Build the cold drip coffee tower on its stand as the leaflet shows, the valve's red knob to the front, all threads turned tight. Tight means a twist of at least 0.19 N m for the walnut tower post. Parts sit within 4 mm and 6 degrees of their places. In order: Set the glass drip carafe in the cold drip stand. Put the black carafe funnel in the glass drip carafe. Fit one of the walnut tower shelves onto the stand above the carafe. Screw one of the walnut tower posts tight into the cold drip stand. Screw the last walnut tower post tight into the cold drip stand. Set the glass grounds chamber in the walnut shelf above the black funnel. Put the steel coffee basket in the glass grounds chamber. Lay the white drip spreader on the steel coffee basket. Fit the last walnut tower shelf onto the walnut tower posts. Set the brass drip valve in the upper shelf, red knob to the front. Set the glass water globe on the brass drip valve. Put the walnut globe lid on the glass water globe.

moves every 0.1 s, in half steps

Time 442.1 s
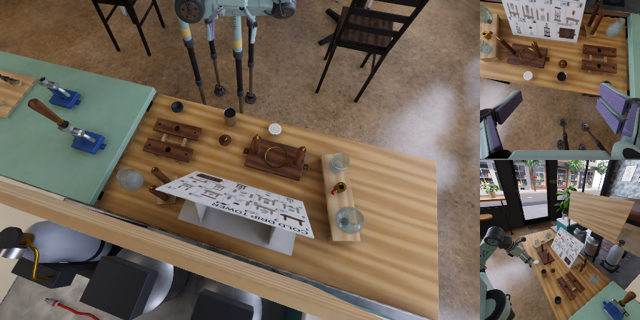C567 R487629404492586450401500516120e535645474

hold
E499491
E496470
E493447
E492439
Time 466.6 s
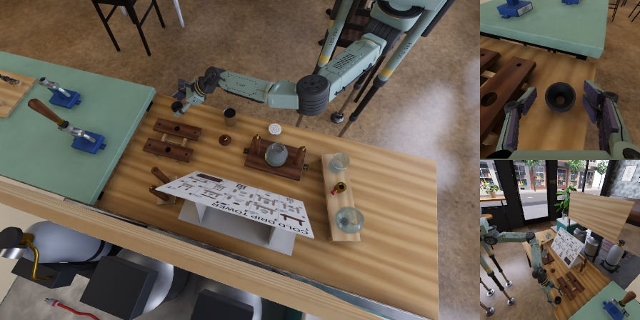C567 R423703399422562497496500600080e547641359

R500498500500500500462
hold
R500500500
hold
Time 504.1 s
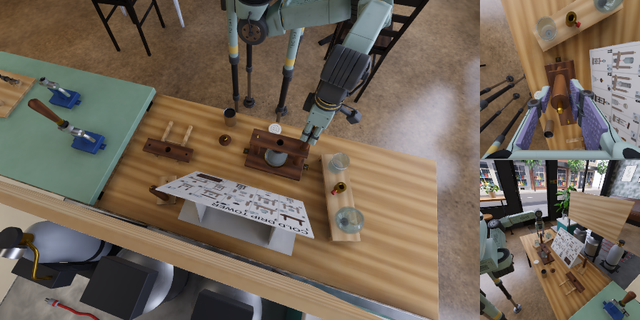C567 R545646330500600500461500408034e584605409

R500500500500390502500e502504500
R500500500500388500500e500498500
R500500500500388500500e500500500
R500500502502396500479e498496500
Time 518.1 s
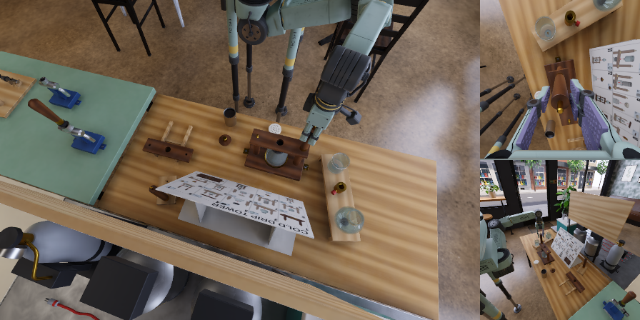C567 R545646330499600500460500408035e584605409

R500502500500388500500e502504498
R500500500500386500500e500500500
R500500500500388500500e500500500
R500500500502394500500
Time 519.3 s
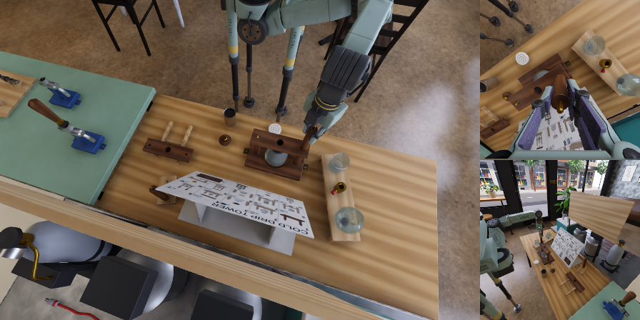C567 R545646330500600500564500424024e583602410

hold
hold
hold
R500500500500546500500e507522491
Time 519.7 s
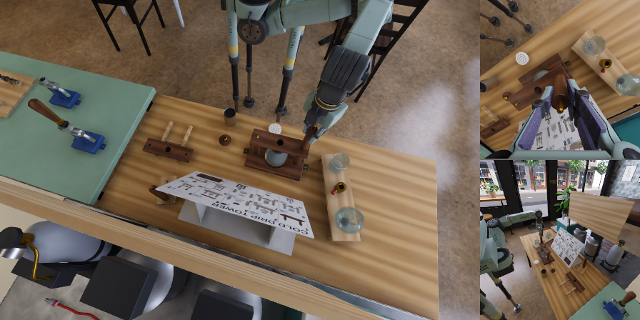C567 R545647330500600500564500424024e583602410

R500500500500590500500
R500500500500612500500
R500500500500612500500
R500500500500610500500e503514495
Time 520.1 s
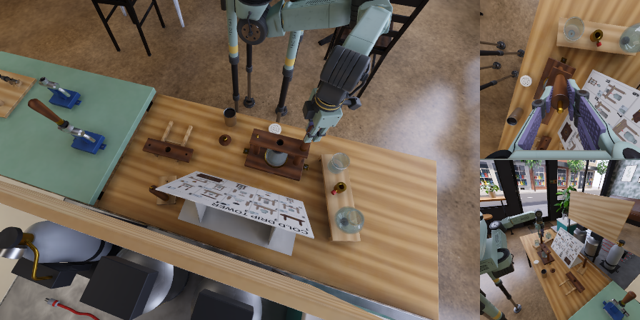C567 R545647330500600500499500400024e585609407

R500500500500612502500
R500500500500612502500e500500502
R500500500500614500500e500496502
R500500502500614500500e500498500
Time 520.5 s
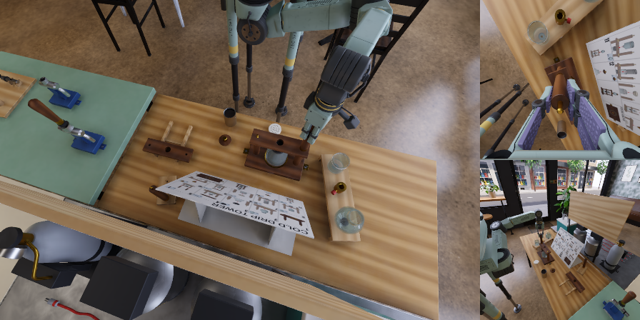C567 R545647330500600500428500430024e585610407

R500500502500614500500e500500502
R500500502500610500500
R500500502500614500500e500498502
R500500502500612500500e500498502
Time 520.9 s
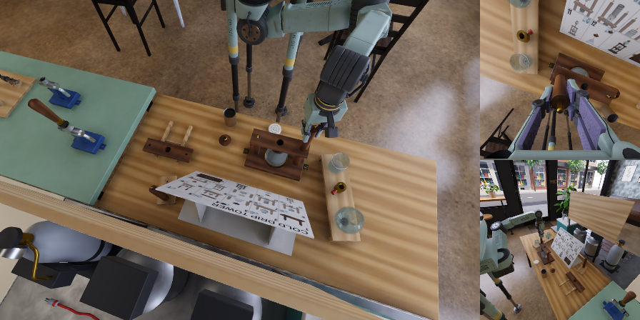C567 R545647330500600500400500504024e585610406

R500502502500612500500e498492502
R500500502500614500500e500500500
R500500502500612500500e502506498
R500500502502614500500e500500500
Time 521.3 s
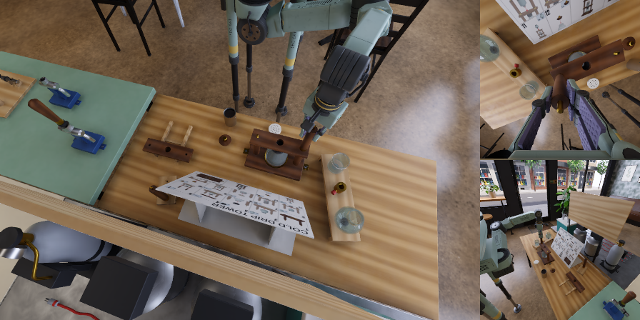C567 R545647330500600499433500574024e585610407

R500500502500614500500
R500500502500612500500e498494502
R500500502500612500500e500500500
R500500502500614500500e498494502
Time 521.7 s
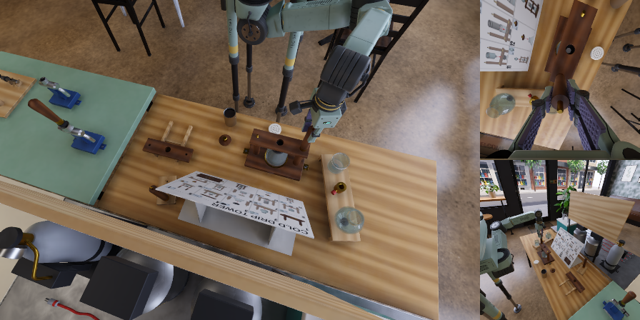C567 R544647330499600499509501600024e585610407

R500500502500612500500e500498500
R500500502500614500500e500502498
R500500502500612500500e500498500
R500500502500614500500
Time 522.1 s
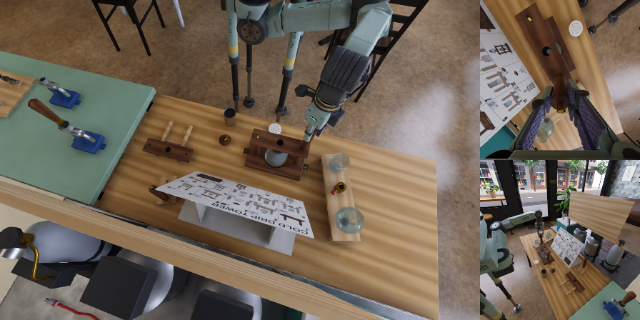C567 R544647330499600500570501571024e585610407

R500500502500606500500e498494502
R500500502500570500500e497486507
R500500502500526500500
hold
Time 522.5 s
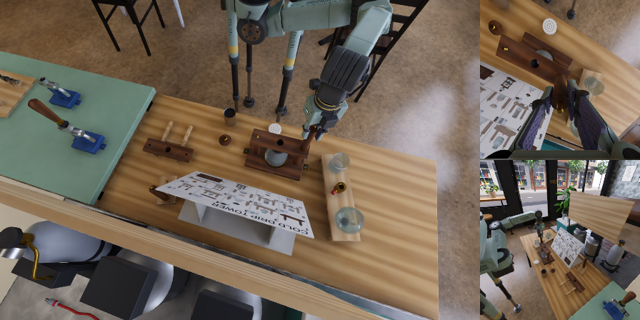C567 R544647330499600500598501519024e585609407

hold
R500500500500500500511
hold
hold
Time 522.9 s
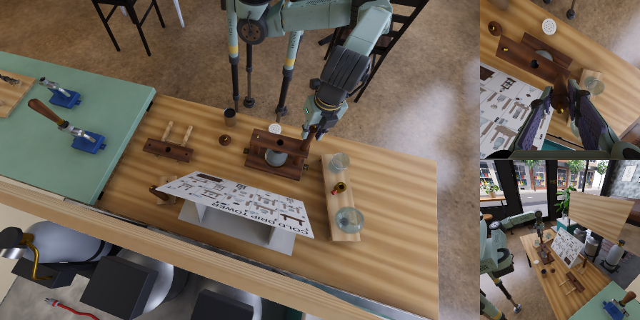C567 R545647330499600500598501517029e585609407

R500500500
R500500500500492500500
R500500500500454500500
R500500500500414500500
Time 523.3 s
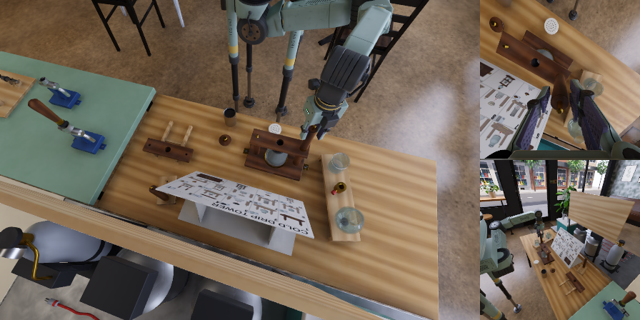C567 R545647330499600500597501523035e585608408

R500500500500392500500e493478507
R500500500500390500500e496490503
R500500500502386500500e496492503
R500500500500386500500e500500500
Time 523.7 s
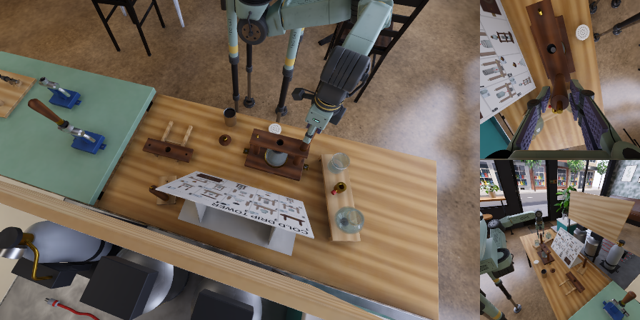C567 R545647330500600500547500588035e584605409

R500500500500386500500e500500500
R500500500500388500500e502504500
R500500500500386500500
R500500500500386500500e502504500
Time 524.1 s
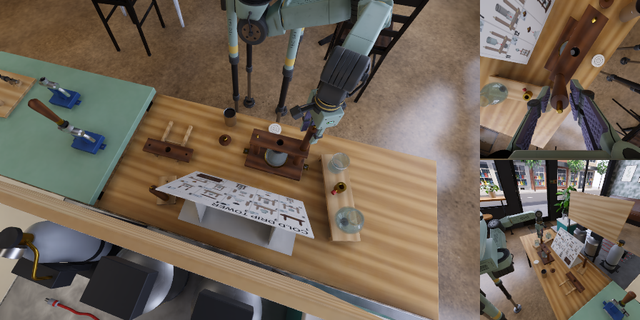C567 R544647330500600500470500595035e584604409

R500500500500384500500
R500500500500386500500e503510495
R500500500500386500500
R500500500500388500500e504510497
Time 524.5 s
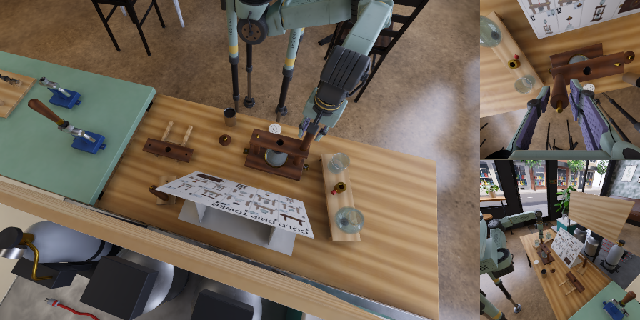C567 R544647330499600500410500543035e584604409

R502500500500386500500
R500500500500388500500e500504498
R500500500502390500500e500500500
R500500500500388500500e501508496
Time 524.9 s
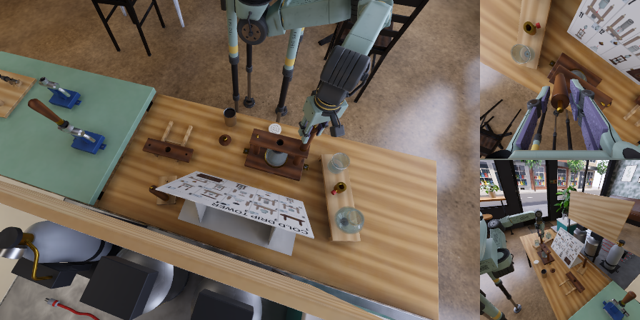C567 R545647330500600500406500465035e584605409

R500500500500386500500e500500500
R500500500500388500500e502506498
R500500500500388500500e500500500
R500500500500388500500e498494502
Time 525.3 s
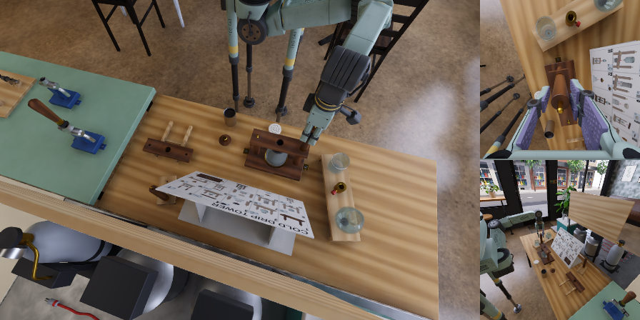C567 R545647330500600500461500408035e584605409

R500500500502388500500e500498500
R500500500500386500500e500498500
R500502500500386500500e500498502
R500500500500394500500e498496502
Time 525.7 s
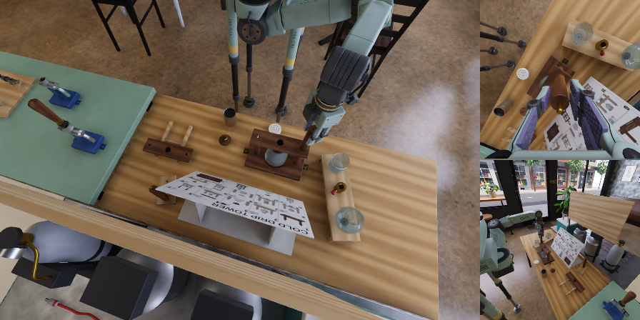C567 R545647330500600500540500408035e584604409

R500500500500434500500
R500500500500472500500
hold
R500498500500500500478
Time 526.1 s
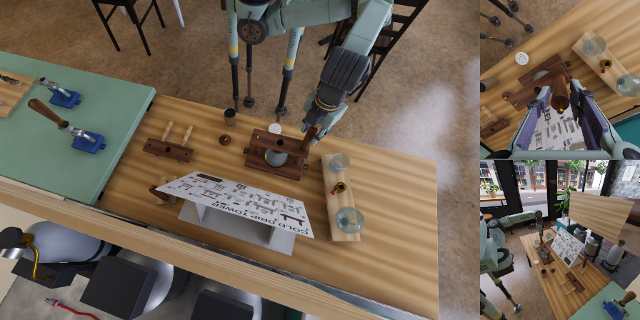C567 R545647330500600500565500424035e584604409

hold
hold
hold
hold
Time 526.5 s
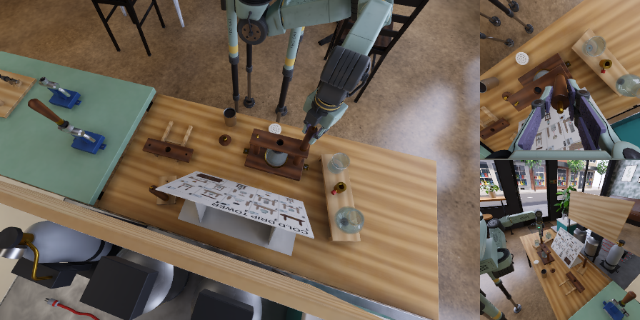C567 R545647330500600500565500424025e584603409

hold
hold
hold
R500500500500544500500
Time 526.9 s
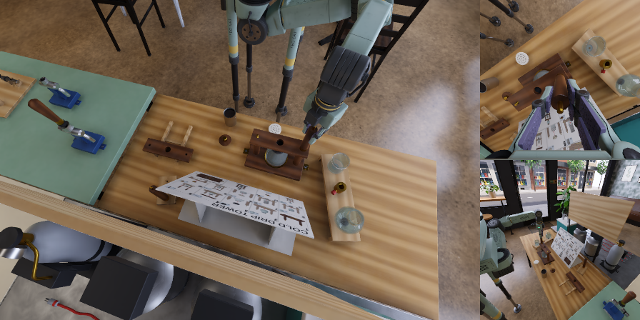C567 R545647330500600500565500424024e584603409

R500500500500590500500
R500500500500612500500
R500500500500610502500
R500500500500612502500e503514493
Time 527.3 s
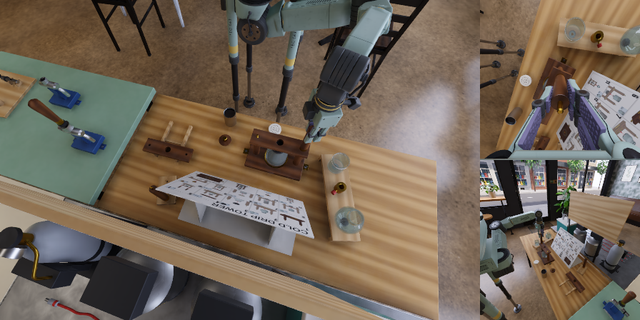C567 R545647330500600500501500400024e585609407

R500500500500614500500
R498500500500612500500e500500500
R498500502500614500500e500498502
R498500502500614500500e500500502
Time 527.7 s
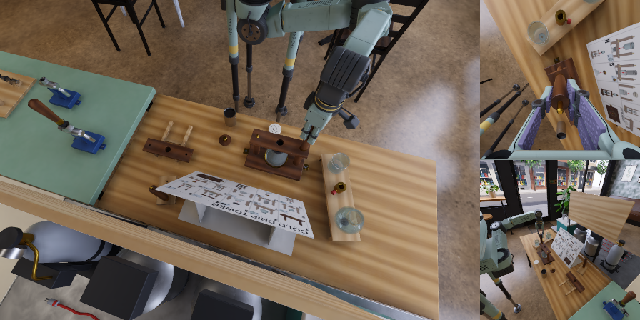C567 R545647330500600500429500430024e585610407

R500500502500614502500e500500502
R500500502500614502500
R500500502500612500500e500496502
R500500502500614500500e500500500
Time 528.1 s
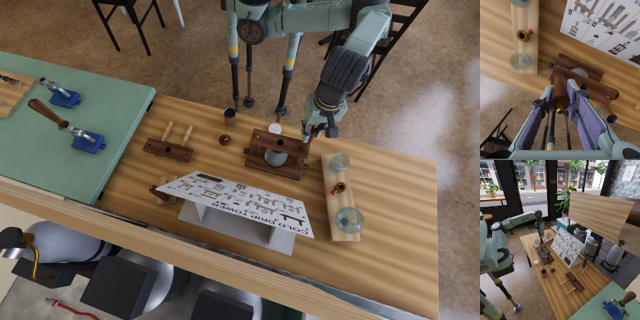C567 R545647330500600500400500503024e585611406

R500500502500614500500e498494502
R500500502502612500500e500500500
R500500502500614500500e500502498
R500500502500612500500e500498502
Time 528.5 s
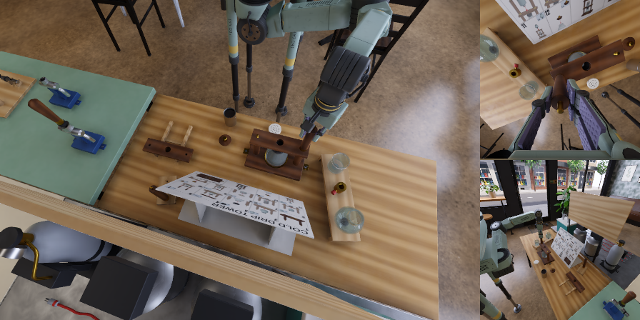C567 R544647330499600500433500574024e585611407

R500500502500612500500
R500500502500612500500e498494502
R500500502500612500500
R502500502500614498500e498494502
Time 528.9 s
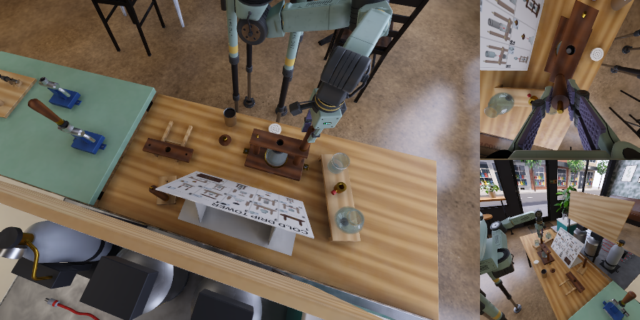C567 R544647330499600500506500600024e585611406

R502500502500614500500e500498502
R502500502500612500500e502502502
R502500502500612500500e500498502
R500500502500612500500
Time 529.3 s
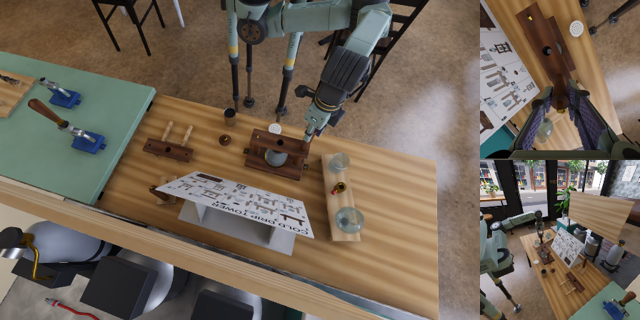C567 R544647330499600500569501572025e585610407

R500500502500608500500e498492502
R500500502500570500500
R500500502500530498500e497486507
hold
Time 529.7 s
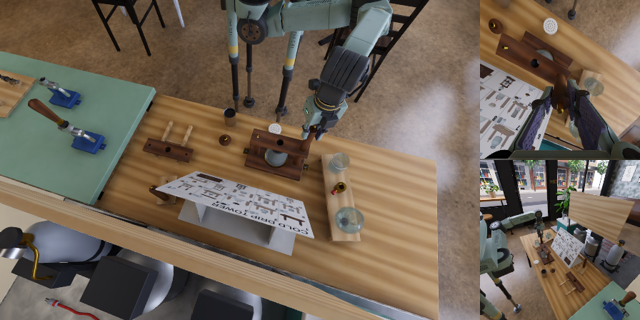C567 R544647330500600500598500520024e585609407

R502500500500502500500
hold
hold
R500500500500536500500
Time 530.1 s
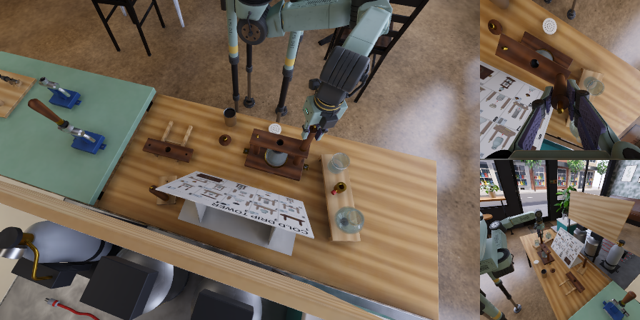C567 R544647330500600500598500518024e585609407

R500500500500568500500
R500500502500558500500
hold
hold
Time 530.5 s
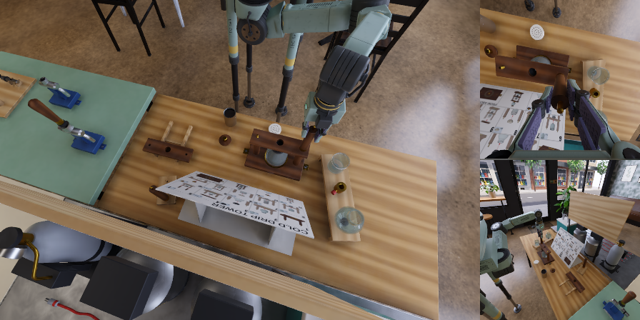C567 R544647330500600500599500487024e586612406

hold
R500502500502502500518
hold
hold
R500500500
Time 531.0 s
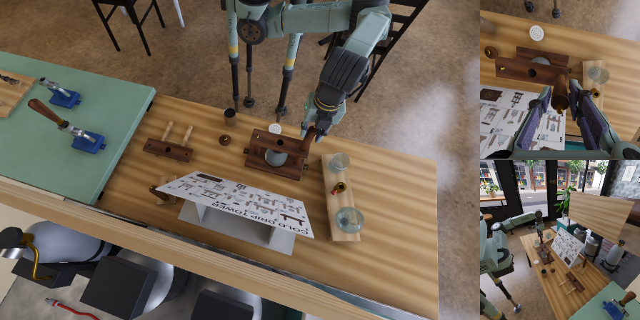C567 R544647330500600500599500486032e586612406

hold
hold
R500488500
R500470500
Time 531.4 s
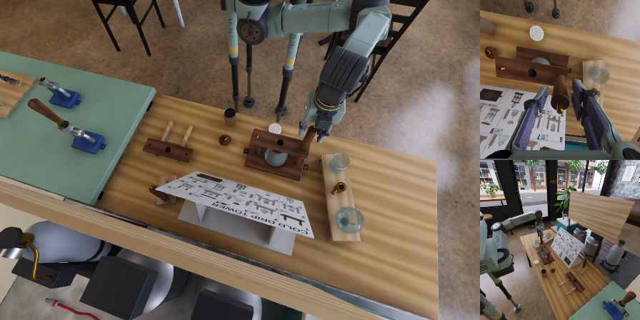C567 R545646330500600500599500486042e585612406

R500454500
R500448500
R500444500500498500500
R498444500500496500500
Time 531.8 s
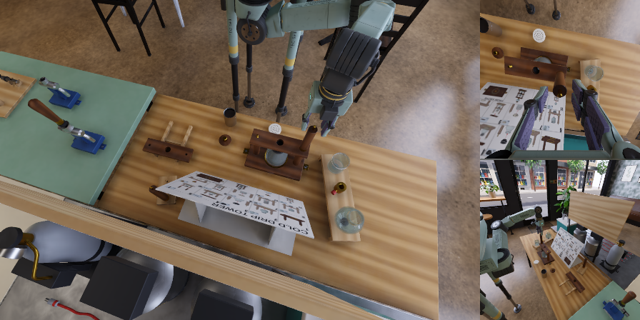C567 R545636330500600500599500486042e583607405

R480444501500488500503
R452446504500474500500e478476477
R422454509500460500505e474486464
R404470510500452500500e470490456
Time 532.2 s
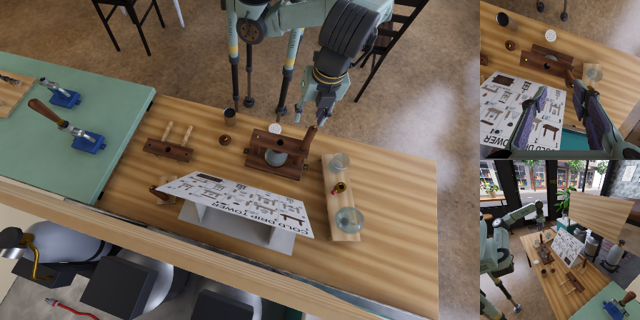C567 R536625331499600500600501503047e579602400

R392480508500448500500e464482455
R388486507500444500500e458476456
R389494503500442500503e452472459
R388500499500440500500e447478454
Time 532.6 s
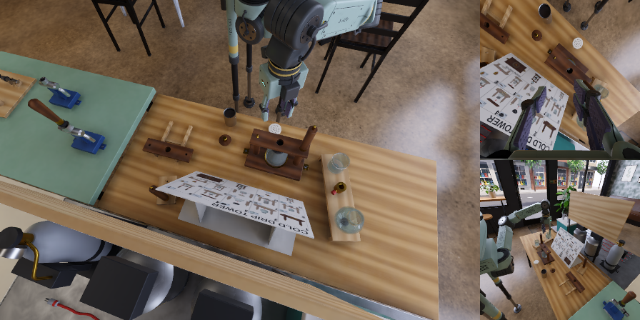C567 R513622332500600500591500541050e570598392

R388502495500440502500e445482451
R389506491500438502500
R388508485500436502503e433480451
R391512482500436500500e430492447
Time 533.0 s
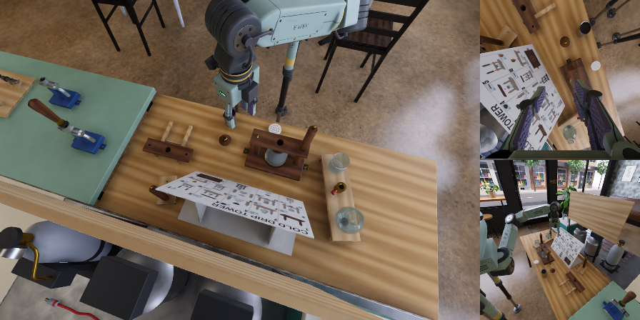C567 R490623330500600501565499576053e557593382

R392516476498436500500e425504442
R394518472498434500500e421508444
R393520466498434502500e416506449
R396522461498434502500e412516450
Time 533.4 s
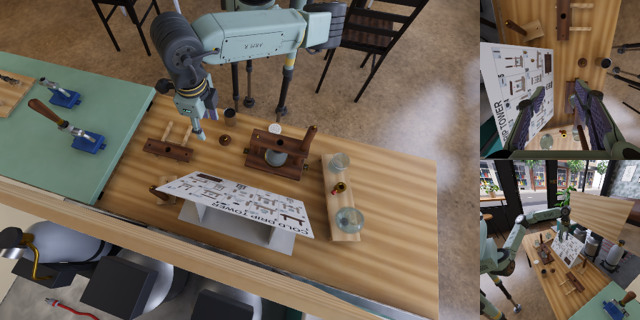C567 R467626325500600501523499597053e540593370

R401526458498436502500e411518456
R405530453498436500500
R404534449498436500500
R408538449498440500500
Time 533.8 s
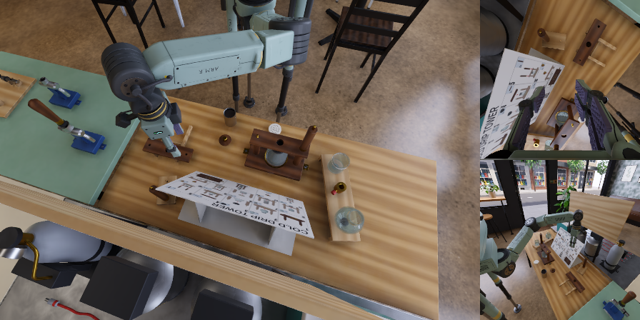C567 R447632316500600501478499597053e520596362

R414544446498440502500
R415550444498442500500
R421558444498444500500
R426568446498446500500
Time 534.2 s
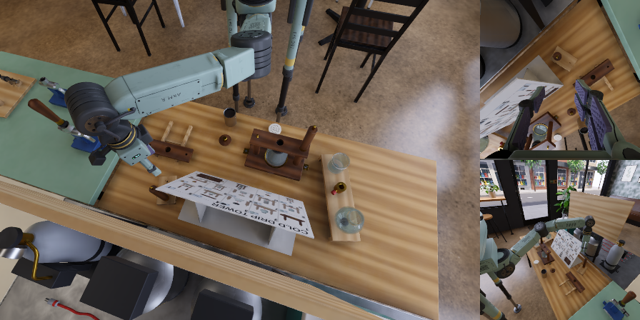C567 R429642305500600502440499580053e498602358

R441576453496450501500
R455584465496454501500
R474580476498464500500
R489560486498480500500
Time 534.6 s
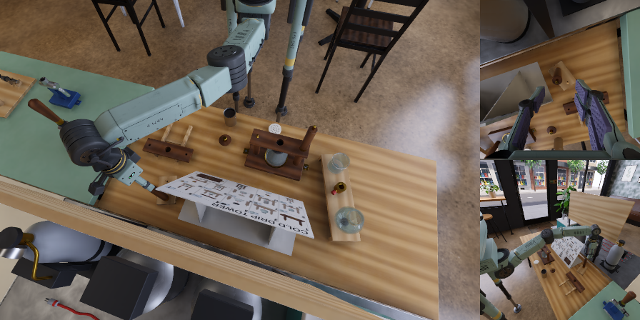C567 R419658298500600501418500557053e486611357

R499536494498492500500
R502516498
hold
R502502500
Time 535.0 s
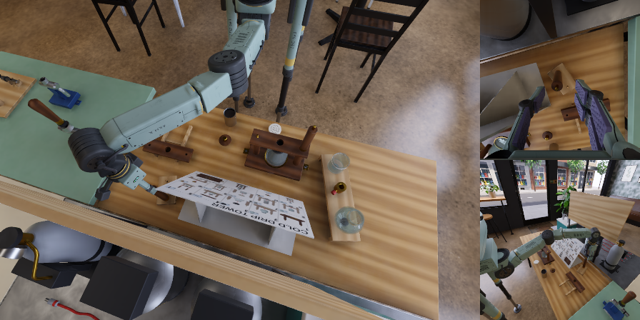C567 R419663297500600500416500554053e486613356

hold
hold
hold
R504526499
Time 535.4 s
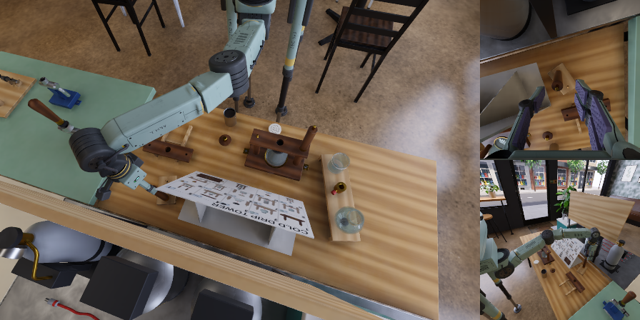C567 R419663297500600500416500554053e487613356

R510552500
R512566498
R506558499
R502552500
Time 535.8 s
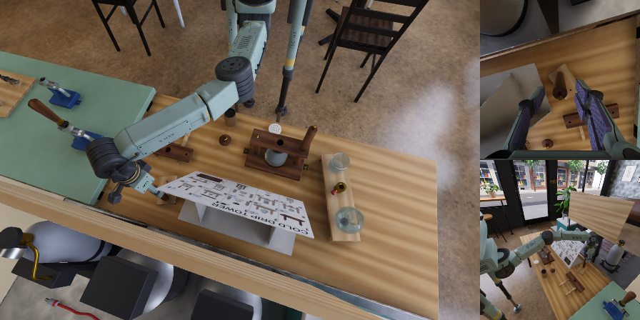C567 R421674297500600500416500554053e491618354

R502542500
R500526500
hold
hold
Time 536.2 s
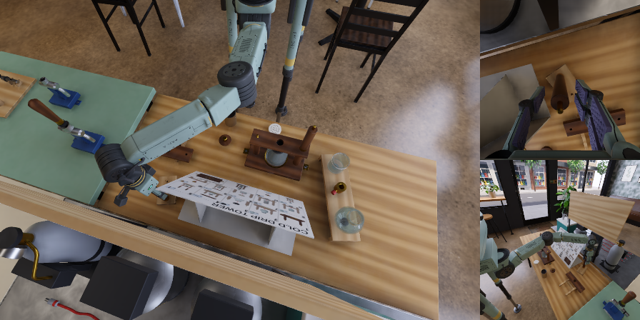C567 R421681297500600500416500554053e492620353

R500498500500500500462
hold
hold
hold
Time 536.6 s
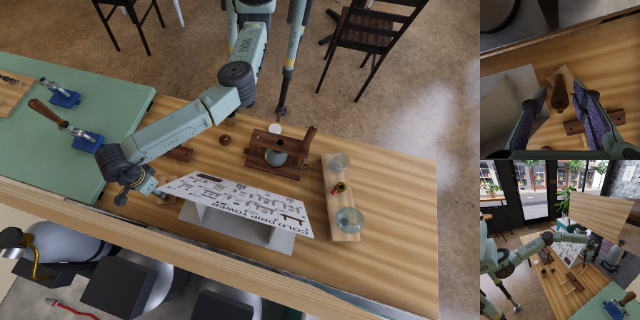C567 R421680297500600500416500554042e492620353

hold
hold
hold
hold
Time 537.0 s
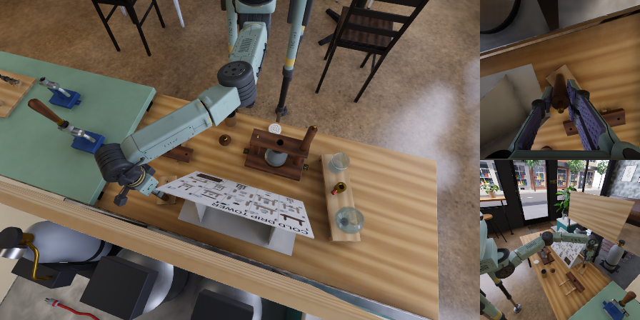C567 R421680297500600500416500554024e492620353

hold
hold
R500478500
R500456500
